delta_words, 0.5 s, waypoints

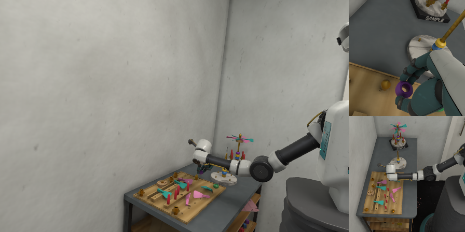R 203 463 1185, -21 96 20, 69 0 73, 25, tips 15 26 124, 23 66 125, 6 67 125, -10 42 57, -21 41 51. Base. Camera 545, 1 12 99, 100 -9 0

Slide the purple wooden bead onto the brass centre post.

R right 56 up 104 away 31 ccw 1 tipright 1 close 15t501510498i499495499m500493498r500501499l500500500 B500500500
